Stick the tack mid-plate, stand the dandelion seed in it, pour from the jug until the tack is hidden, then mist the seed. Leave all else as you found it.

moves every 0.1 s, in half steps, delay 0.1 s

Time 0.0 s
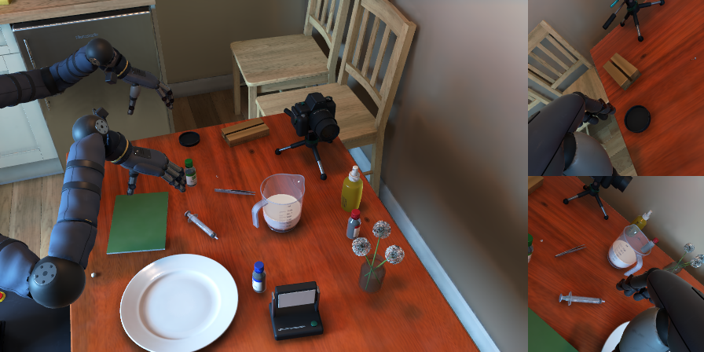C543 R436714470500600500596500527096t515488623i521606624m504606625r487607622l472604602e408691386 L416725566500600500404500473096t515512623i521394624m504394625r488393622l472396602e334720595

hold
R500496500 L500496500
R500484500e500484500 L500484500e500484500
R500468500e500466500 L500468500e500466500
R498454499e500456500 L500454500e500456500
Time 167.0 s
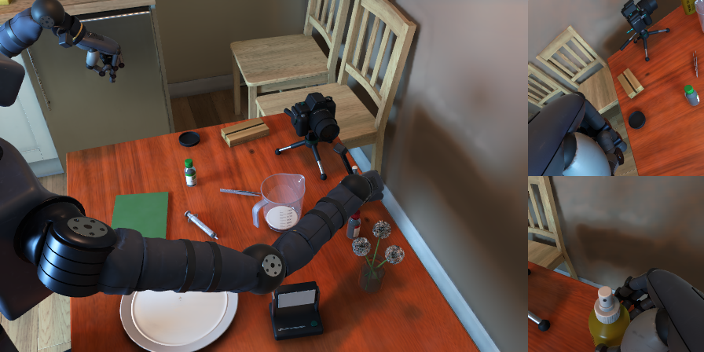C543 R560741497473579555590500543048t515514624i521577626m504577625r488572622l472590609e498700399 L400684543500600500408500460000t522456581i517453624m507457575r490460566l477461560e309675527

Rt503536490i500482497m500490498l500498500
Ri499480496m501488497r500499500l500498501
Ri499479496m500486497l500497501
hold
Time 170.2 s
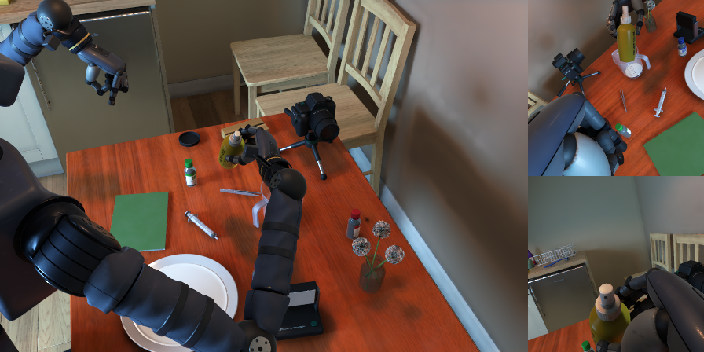C543 R481692478427549547533465588044t516518624i521578625m503577626r488571622l473588610e493711364 L410677504493598484400493502000t522456581i517453624m507457575r490460566l477461560e329677534

R396506471512478496500 L528494405491534503500
R396508471511478498500 L527500410491536503500
R399512471511476498500 L527508414493536503500
R404518471512476496500 L527514421498536503500
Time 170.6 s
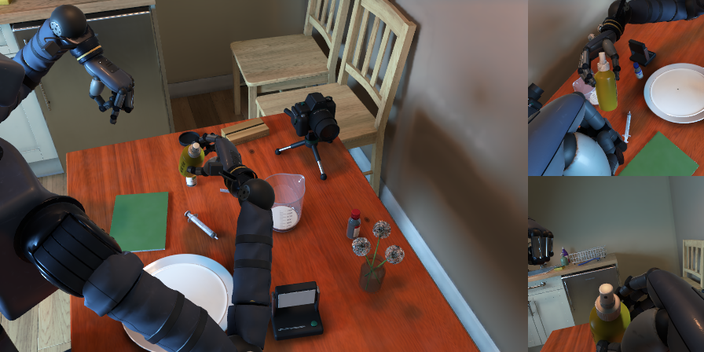C543 R458693470421548538517457589044t516518624i521578625m503577626r488571622l473588610e487717360 L416676483486597480405492529000t522456581i517453624m507457575r490460566l477461560e348677534

R414530471514476497500 L526522426499536504500
R424542470514476497500 L527528431502536504500
R434556470513474499500 L526534436503536502500
R441568470514474500500 L526538440506538502500
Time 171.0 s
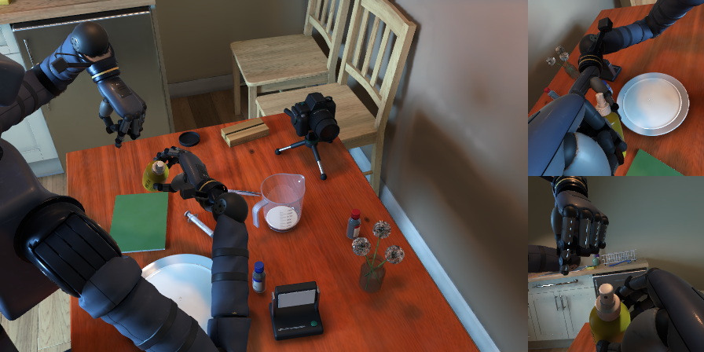C543 R441698464417547530503449586044t516518624i521578625m503577626r488571622l473588610e479724358 L421679469479596483414490551000t522456581i517453624m507457575r490460566l477461560e365679531

R451580472516474498500 L526542443509538501500
R460590470516472498500 L526544443509538501500
R464596468516472498500 L526544443508536503500e558502467
R467596470516472498500 L526542443508536503500e552482473
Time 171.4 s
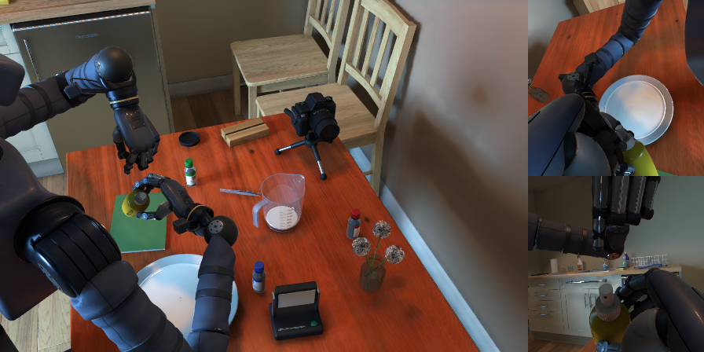C543 R428716456412544517484439578044t516518624i521578625m503577626r488571622l473588610e467732355 L428689455473596497435484574000t522456581i517453624m507457575r490460566l477461560e380682524

R472578477513476499500 L525542442509538501500e558482464
R480556484508484498500 L525542442507538500500
R491528492506492499500 L525542442507538500500
R498508496 L523542445508536503500
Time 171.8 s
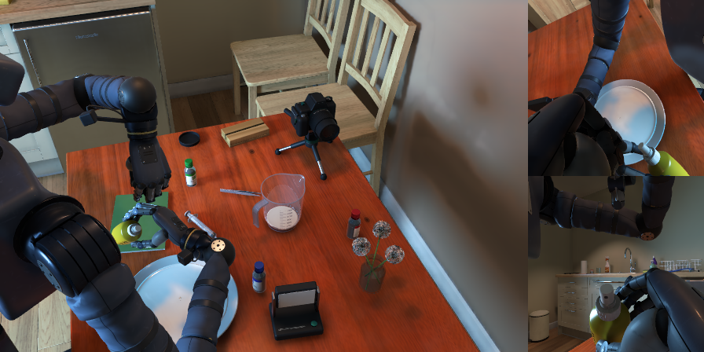C543 R422733450410543506472432568044t516518624i521578625m503577626r488571622l473588610e460736356 L433698443472595511459478588000t522456581i517453624m507457575r490460566l477461560e393680516

L518542452508532503500e544494457
R500500500498500499500 L512542465504528501500e530478474
L495542489503518499500e504480501
L482540512e483488522
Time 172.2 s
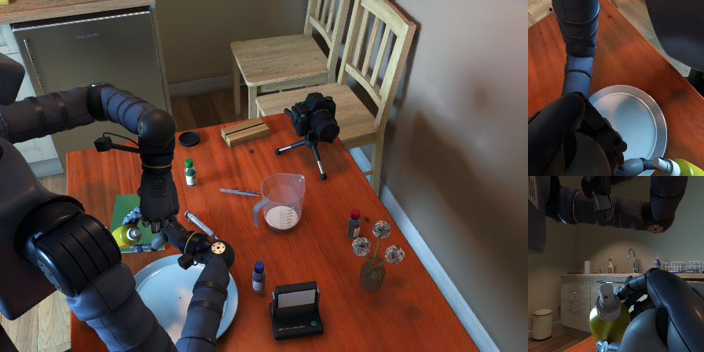C543 R422734450410544505471432567044t516518624i521578625m503577626r488571622l473588610e460736356 L438708434474594523482472594000t522456581i517453624m507457575r490460566l477461560e404678507

L478530521e476500525
R499498502t501534490m501486496 L482522517e480508518
L492512509500500500500
hold
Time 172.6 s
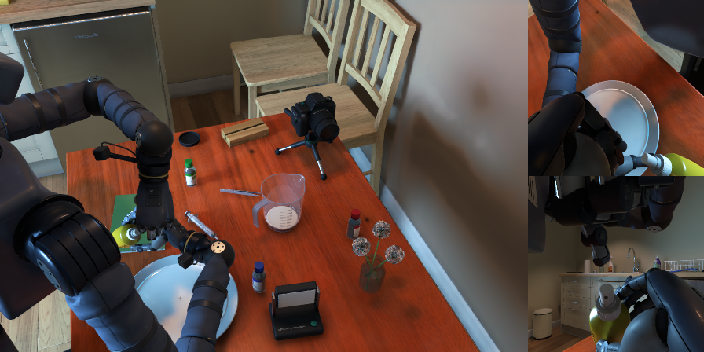C543 R422734450410544505470432567044t516518624i521578625m503577626r488571622l473588610e460736356 L434715437475594524485472595000t522456581i517453624m507457575r490460566l477461560e400677511

L500500500
hold
hold
L498504503
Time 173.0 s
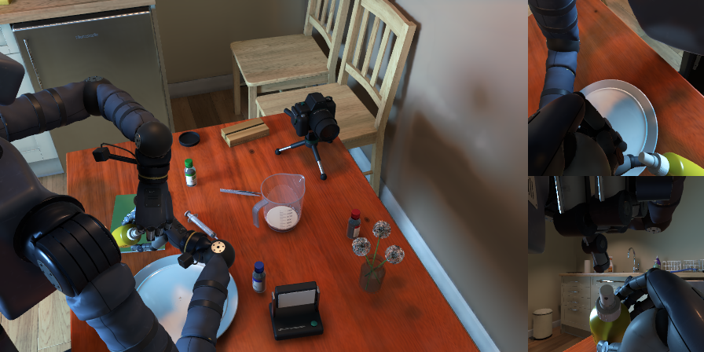C543 R422734450410544505471432567044t515518624i521578625m504577626r488571622l473588610e460736357 L434715437475594524485472595000t522456581i517453624m507457575r490460566l477461560e399678512

L494510506
L491516510
L488518514
L489516512
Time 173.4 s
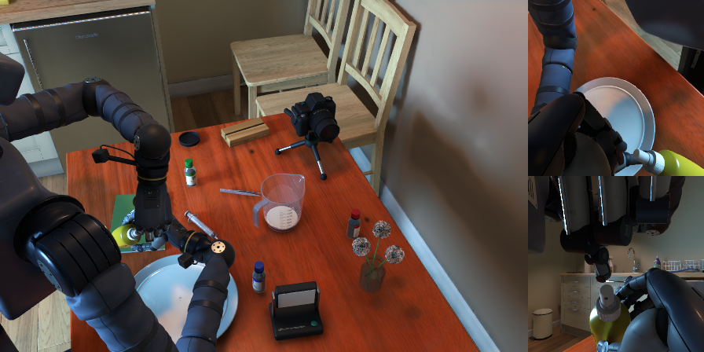C543 R422734450410544505471432567044t515518624i521578625m504577626r488571622l473588610e460736357 L432718439475594524485472595000t522456581i517453624m507457575r490460566l477461560e398679513

Rt503534490 L491514510
L485520514
L480524518
L485518514
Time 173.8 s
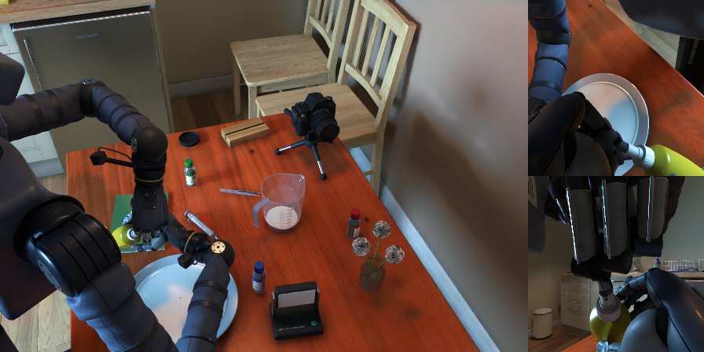C543 R422735450410544505470432567044t514518624i521578625m504577626r488571622l473588610e460736357 L430722441475594524485472595000t522456581i517452624m507457575r490460566l477461560e394681515

L494508506
Rt505534490 L506494494
L515482486
L509486490
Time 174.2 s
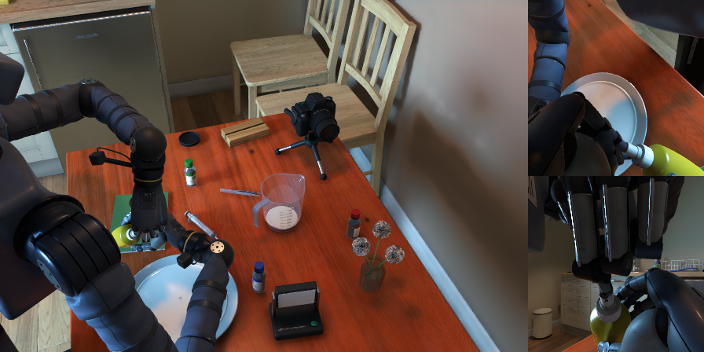C543 R421735450410544505471432567044t514518624i521578626m504577626r488571622l473588610e460736357 L430721441475594524485472595000t522456581i517452625m507457575r490460566l477461560e393682516

L502496497
L491512510
L483522518
L485518514
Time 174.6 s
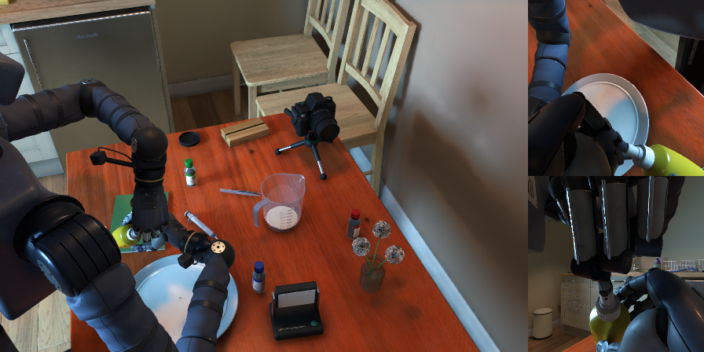C543 R422734450410544505470432567044t515518624i521578626m504577626r488571622l473588610e460736357 L430722441475594524485472595000t522456581i517452624m507457575r490460566l477461560e394681515

L494508506
L504494493
Rt506534490 L515482486
L511486491
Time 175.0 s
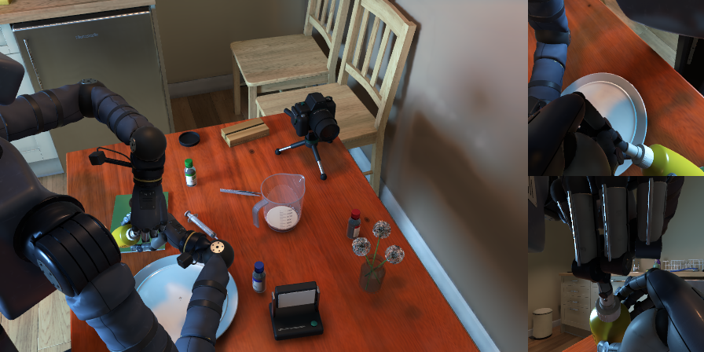C543 R421735450410544505471432567044t514518624i521578626m504577626r488571622l473588610e460736357 L430721441475594524485472595000t522456581i517452625m507457575r490460566l477461560e394682516

L502498497
L489512509
L482522517
L485518514
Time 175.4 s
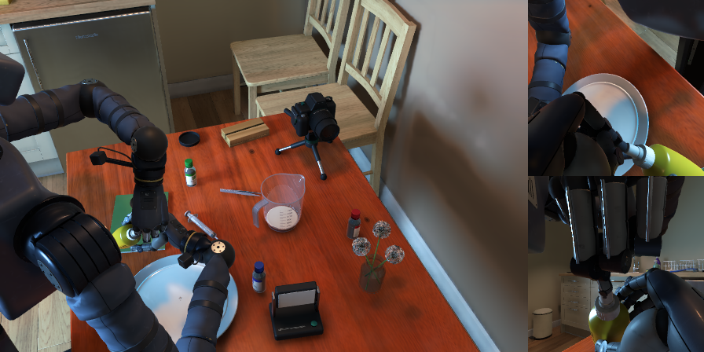C543 R422735450410544505470432567044t517518624i521578626m504576625r488571622l473588610e460736357 L430721441475594524485472595000t522456581i517453624m507457575r490460566l477461560e394682515

L494510506
L506494494
L516482484
L521474480
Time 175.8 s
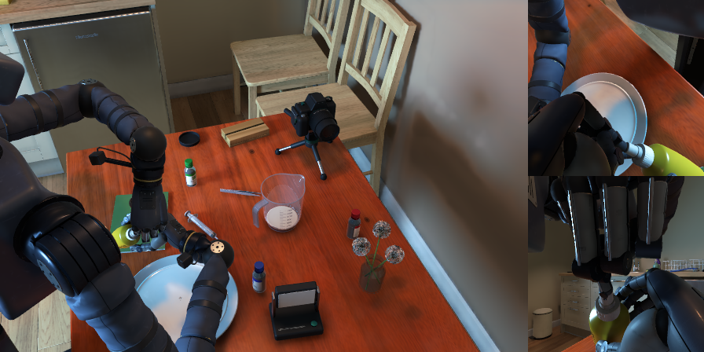C543 R421735450410544505471432567044t516518624i521578626m504576626r488571622l473588610e460736357 L430721441475594524485472595000t522456581i517452624m507457575r490460566l477461560e394682516

Rt502534489m501487496 L521472480
L513480487
hold
hold
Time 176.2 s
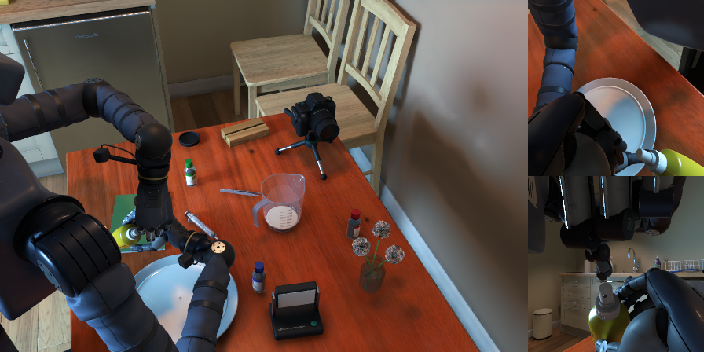C543 R422734450410544505471432567044t517518624i521578626m504576625r488571622l473588610e460736357 L433717438475594524485472595000t522456581i517453624m507457575r490460566l477461560e398679512

hold
L509486490
R501500503t500534489 L519470479e524472482
R505494518 L530452467e536432476
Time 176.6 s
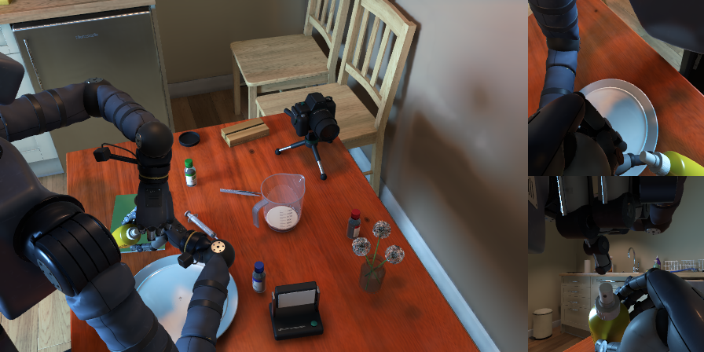C543 R422734450410544505471432567044t517518624i521578626m504576625r488571622l473588610e460736357 L435715437475594524485472595000t522456581i517453624m507457575r490460566l477461560e399679511

R510488536e508508517 L537442460e537404470
R517480557e518502558 L534448465e530414470
R523472573500500500500 L524462475e518450476
R535462570497504498500 L511482488e508478488
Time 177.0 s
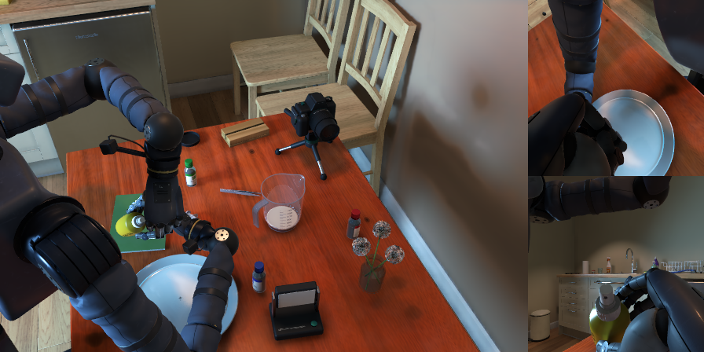C543 R424731459410544505471432567044t515518624i521578626m504577625r488571622l473588610e462737364 L442704429475594524485471595000t522456581i517453624m507457575r490460566l477461560e407662505

R546452553491506496500 Le502496497
R559438530486510495500
R570428511483514493500
R578422502480516491500
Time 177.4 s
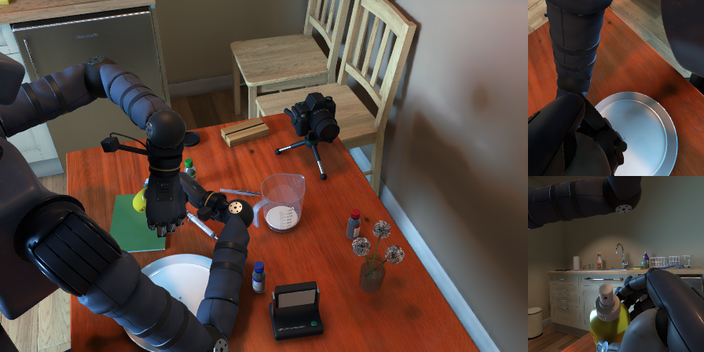C543 R435720470412547506472439574044t515518624i521578626m504577625r488571622l473588610e471734375 L443702428475594524485472595000t522456581i517453624m507457575r490460566l477461560e408660504

R579420501480516491500 L502502501499500497500
R581424502480516491500 L508514506498498492500
R583428503480516491500 L515532510497494486500
R585438507480518494500 L527554518497490476500
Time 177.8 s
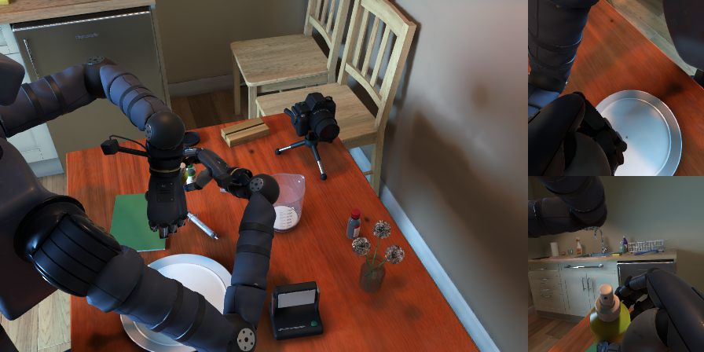C543 R453704470417554508478453585044t515518624i521578626m504577625r488571622l473588610e484723375 L444705429479595523483473595000t522456581i517453624m507457575r490460566l477461560e407660504

R587448511480520494500 L533570522497488469500
R589458514480522494500 L536576525496488466500
R591468518482524495500 L536576525496488463500e466540533
R595480523483528496500 L538576523496486463500e465542530
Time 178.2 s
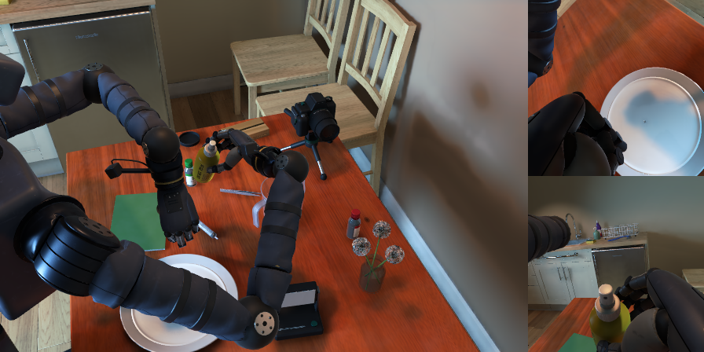C543 R472693473421560512490467594044t515518624i521578626m504577625r488571622l473588610e495711377 L452720434498598520469480593000t522456581i517453624m507457575r490460566l477461560e402668510

R599490526483528493500 L536578522496486463500e467550524
R599500528483530493500t504534490 L538580523496488463500e469558518
R601508532483532496500 L538576523496488463500e468564512
R602512535485532497500 L529562517496490471500e468562508
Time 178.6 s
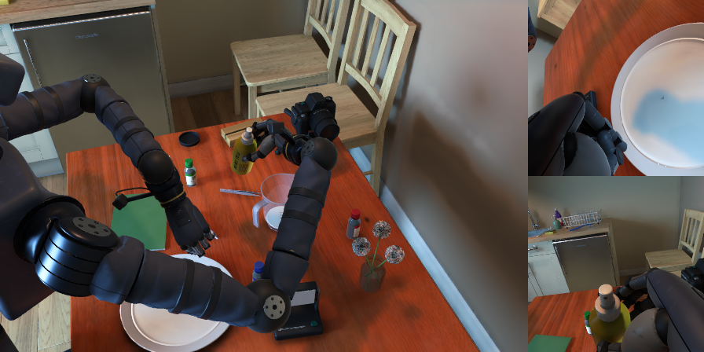C543 R494692480427565521510480597044t515518624i521578626m504577625r488571622l473588610e500702380 L461737439522596519457492590000t522456581i517453624m507457575r490460566l477461560e395678515

R602512535485532494500 L518544512497492479500
R602512535485534494500 L510524507
R601514537485534494500 L503508502501498496500
R602516535485534494500
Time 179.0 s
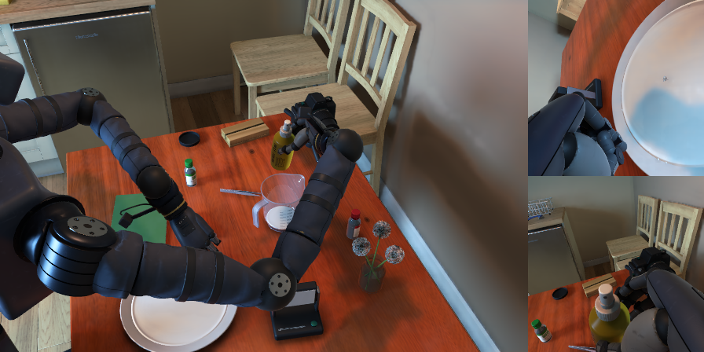C543 R516695488435570530533491594044t516518624i521578626m504577625r488571622l473588610e503695387 L465744441533592519452499588000t522456581i517453624m507457575r490460566l477461560e390688516

R599516536485534494500
R592522531486534495500
R584530526489534495500
R575542517491536496500
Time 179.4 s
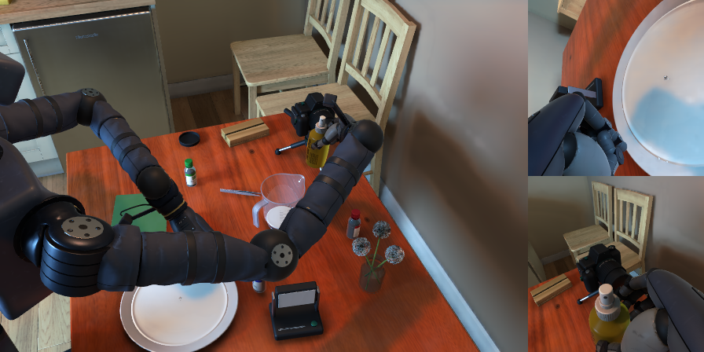C543 R537700496445575536554499584044t516518624i521578626m504577625r488571622l473588610e504688397 L465744441534592519451499587000t522456581i517453624m507457575r490460566l477461560e390689516

R565550510493538496500
R554560503496538495500e498516489
R546570497498538496500
R541576494501538496500
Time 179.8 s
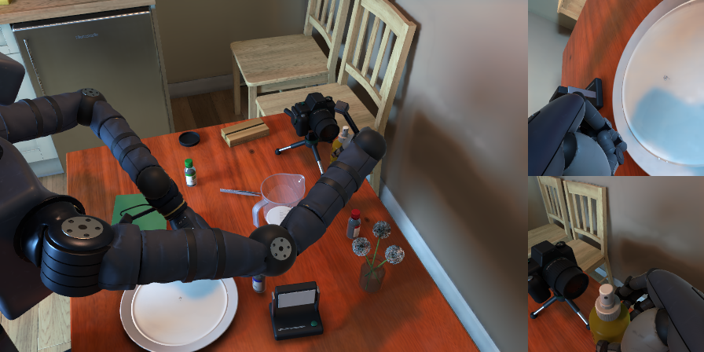C543 R552711498458578546575501566044t516518624i521578626m504577625r488571622l473588610e503687399 L465744441534592519451499587000t522456581i517453624m507457575r490460566l477461560e390689516

R534578492502536497500
R524576492501530498500
R515572496499520497500
R507566500499510497500
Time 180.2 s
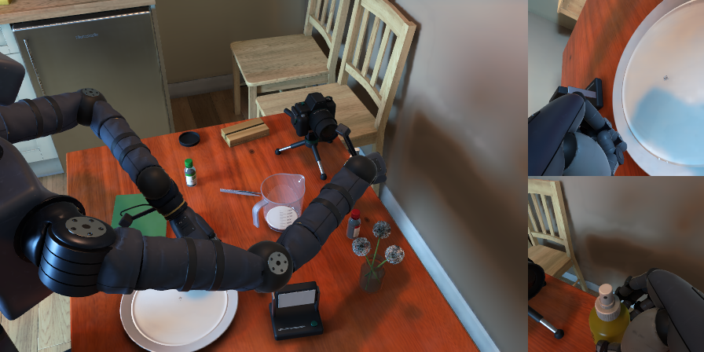C543 R559728497472578555589500546044t516518624i521578626m504577625r488571622l473588610e501695396 L465744441533592519451499587000t522456581i517453624m507457575r490460566l477461560e390689516

R503558499500504500500
R500542500
R498528499
R498514499
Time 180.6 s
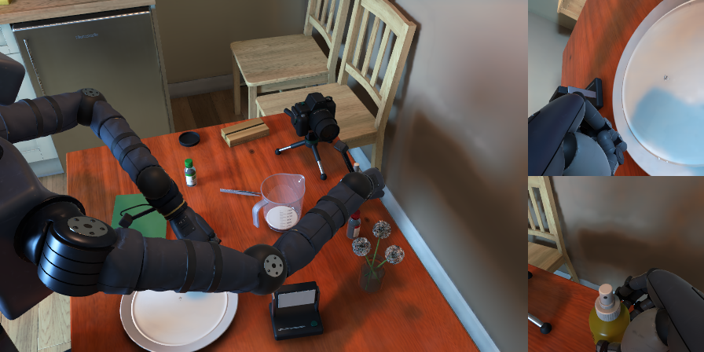C543 R560739497473578556590500543044t516518624i521578626m504577625r488571622l473588610e499699398 L465744441533592519451499587000t522456581i517453624m507457575r490460566l477461560e390689516

R500508500
hold
hold
hold
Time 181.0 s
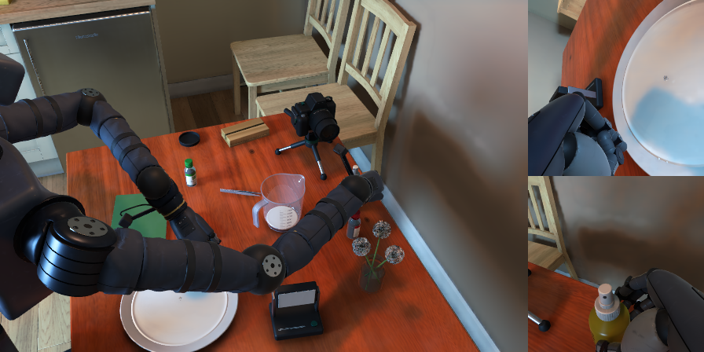C543 R560741497473578556590500543044t516518624i521578626m504577625r488571622l473588610e498700398 L465744441534592519451499587000t522456581i517453624m507457575r490460566l477461560e390689516

Rt501518496i499490498m500493498
Rt499500500i500499500m500499500l500501500
R500500500t500498500i500502500m500501500r500502500
Rt500497500i500503500m500503500r500503500l500503499
Rt500498500i500504500m500504500r500505500l500504499
Rt500492500i500507500m500508500r500512500l500507497
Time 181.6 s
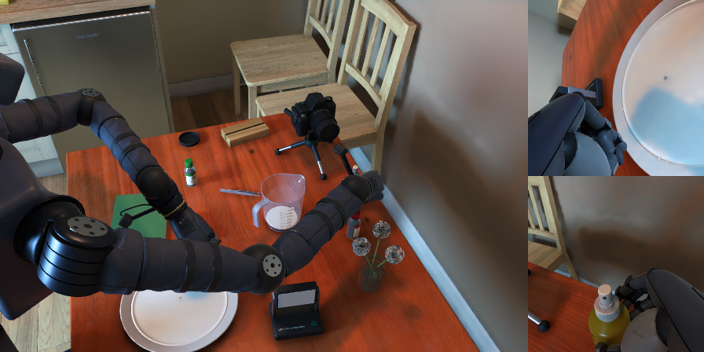C543 R560741497474578556590499543049t516515624i521580626m504578625r488572622l473589609e498700398 L465744441534592519451499587000t522456581i517453624m507457575r490460566l477461560e390689516

Rt500485500i500514500m500515500r500515501l500509496
Rt500481500i500516500m500518500r500519501l499512494
Rm500512500r500516500
Rt499493500l499508496
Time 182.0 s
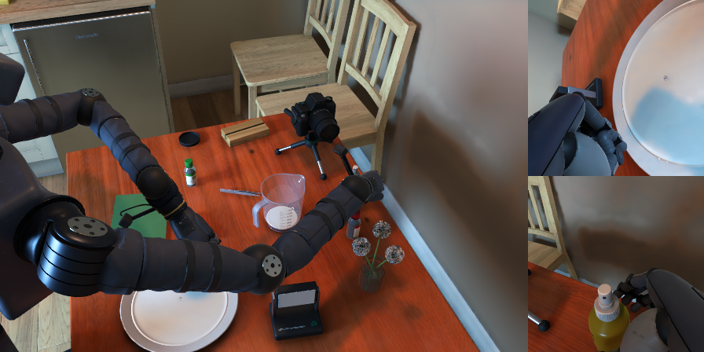C543 R560741497473578556590500543077t516501625i521594626m504593626r488588623l473596606e498700398 L465744441534592519451499587000t522456581i517453624m507457575r490460566l477461560e390689516

Rt499499500r500505499
Rl499502499
Rl500498501
Rl500496502
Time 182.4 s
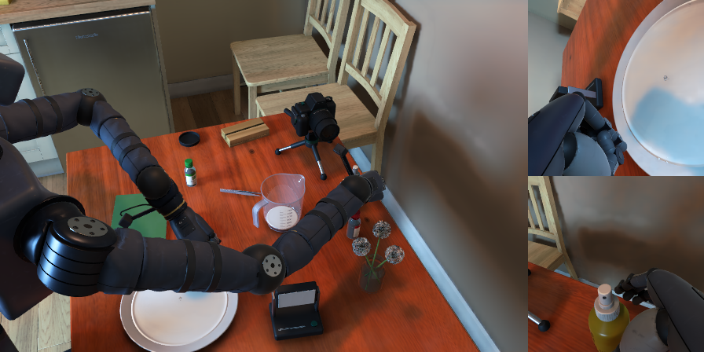C543 R560741497473578556590500543088t515495625i521599626m504598626r488599622l472602604e498700398 L465744441534592519451499587000t522456581i517453624m507457575r490460566l477461560e390689516

Rl500497502
hold
hold
R502490494 L500478500
R505480486 L500452500
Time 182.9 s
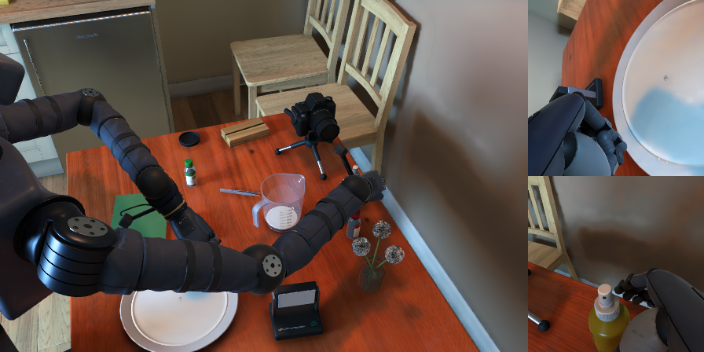C543 R560741497473578556590500543088t515495625i521599626m504598626r488599622l472598605e498700398 L465744441533592519451499587000t522456581i517453624m507457575r490460566l477461560e390689516

R511466476 L500424500
R513456470 L499410497
R514446468e516478465 L500418500
R513440470 L500440500
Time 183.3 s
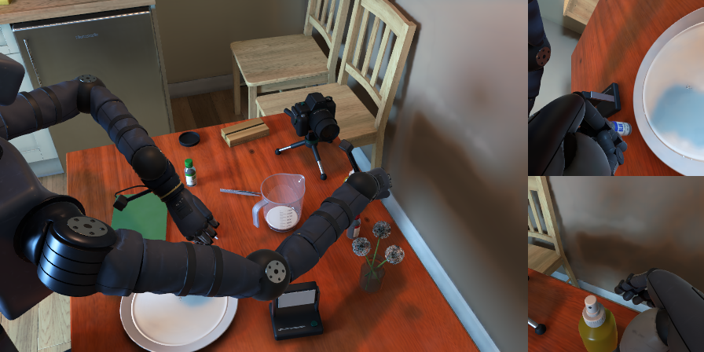C543 R562733492474578556590499543088t515495625i521599626m504598626r488599622l472598606e500698394 L465728441534592519451500587000t522456581i517453624m507457575r490460566l477461560e392680518

R512426472 L500470500
R510414475 L500490500
R511408476
R511412476
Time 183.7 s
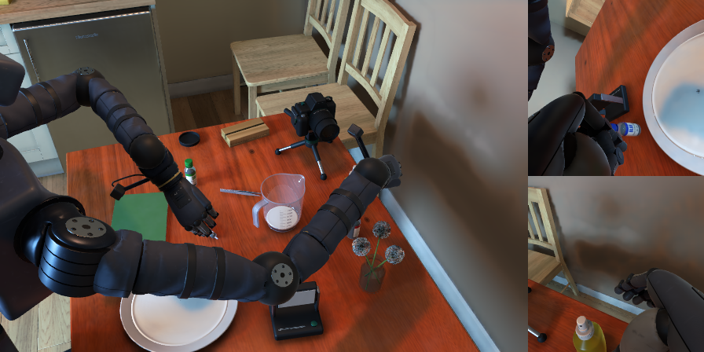C543 R565716486474578556590499543088t515495625i521599626m504598626r488599622l472598606e504692388 L465722441533592519452499587000t522456581i517453624m507457575r490460566l477461560e392675518

R508430481
R506452487
R502476494
hold
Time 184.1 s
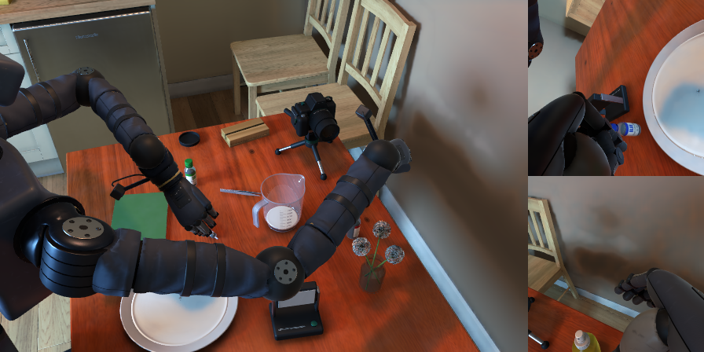C543 R567703482474578556590499543088t515495625i521599626m504598626r488599622l472598606e506686386 L465722441534592519451499587000t522456581i517453624m507457575r490460566l477461560e392675518

hold
L498500499
hold
hold
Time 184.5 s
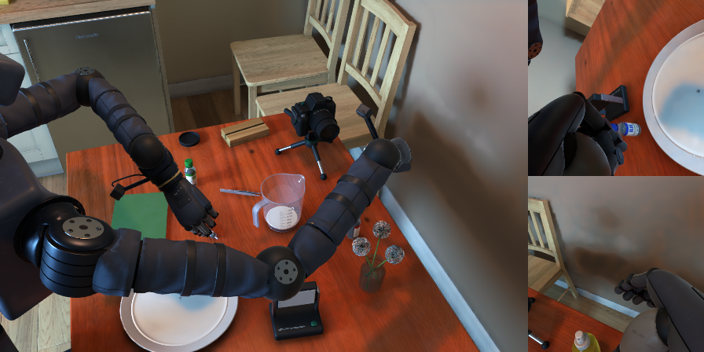C543 R567703482473578556590500543088t515495625i521599626m504598626r488599622l472598606e506686386 L465722441534592519451499587000t522456581i517453624m507457575r490460566l477461560e392675518

hold
hold
hold
hold
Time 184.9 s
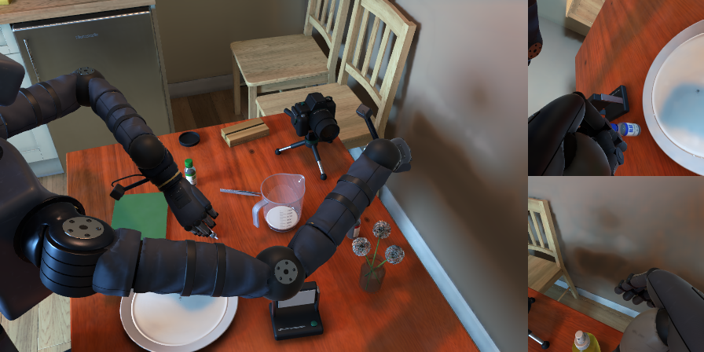C543 R567703482473578556590500543088t515495625i521599626m504598626r488599622l472598606e506686386 L465722441534592519451499587000t522456581i517453624m507457575r490460566l477461560e392675518

done
